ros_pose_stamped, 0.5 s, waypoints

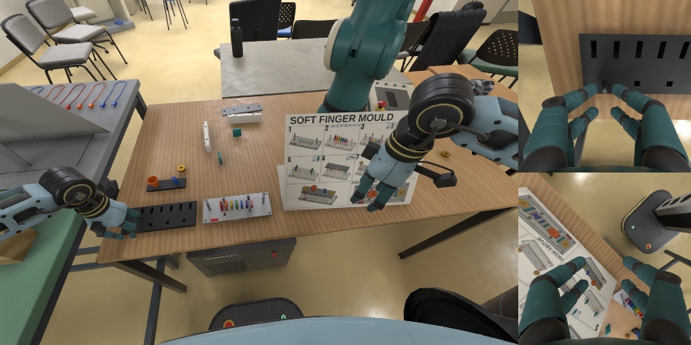R 329 -283 210, 0 0 -100, -72 69 0, 48, tips 19 -32 131, 19 32 131, -19 32 131, -19 -32 131. L 392 336 39, 0 0 -100, 1 -100 0, 17, tips 19 16 131, 19 -17 131, -19 -16 131, -19 17 131. Base. Camera 127 -10 592, 60 -8 -79, -13 -99 0
right_pose: {position: {x: 0.3285, y: -0.2833, z: 0.2104}, orientation: {x: 0.392, y: -0.920, z: -0.002, w: 0.001}}
right_gripper: {position: 0.0478}
right_thumb: {thumb_x: 0.0186, thumb_y: -0.0322, thumb_z: 0.1313}
right_index: {index_x: 0.0186, index_y: 0.0318, index_z: 0.1309}
right_middle: {middle_x: -0.0186, middle_y: 0.0319, middle_z: 0.1309}
right_ring: {ring_x: -0.0186, ring_y: -0.0318, ring_z: 0.1309}
left_pose: {position: {x: 0.3917, y: 0.3357, z: 0.0394}, orientation: {x: 1.000, y: 0.003, z: -0.001, w: 0.001}}
left_gripper: {position: 0.0168}
left_thumb: {thumb_x: 0.0186, thumb_y: 0.0163, thumb_z: 0.1309}
left_index: {index_x: 0.0186, index_y: -0.0167, index_z: 0.1312}
left_middle: {middle_x: -0.0186, middle_y: -0.0165, middle_z: 0.1309}
left_ring: {ring_x: -0.0186, ring_y: 0.0167, ring_z: 0.1312}
base: {forward: 0.0000, left: 0.0000, turn_left: 0.000}

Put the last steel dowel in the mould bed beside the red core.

right_pose: {position: {x: 0.3283, y: -0.2832, z: 0.2104}, orientation: {x: 0.392, y: -0.920, z: -0.002, w: 0.001}}
right_gripper: {position: 0.0482}
right_thumb: {thumb_x: 0.0186, thumb_y: -0.0317, thumb_z: 0.1308}
right_index: {index_x: 0.0186, index_y: 0.0322, index_z: 0.1310}
right_middle: {middle_x: -0.0186, middle_y: 0.0322, middle_z: 0.1310}
right_ring: {ring_x: -0.0186, ring_y: -0.0322, ring_z: 0.1310}
left_pose: {position: {x: 0.3917, y: 0.3357, z: 0.0393}, orientation: {x: 1.000, y: 0.003, z: 0.000, w: 0.001}}
left_gripper: {position: 0.0049}
left_thumb: {thumb_x: 0.0187, thumb_y: 0.0096, thumb_z: 0.1309}
left_index: {index_x: 0.0186, index_y: -0.0099, index_z: 0.1312}
left_middle: {middle_x: -0.0186, middle_y: -0.0100, middle_z: 0.1309}
left_ring: {ring_x: -0.0186, ring_y: 0.0099, ring_z: 0.1312}
base: {forward: -0.0002, left: -0.0001, turn_left: 0.000}
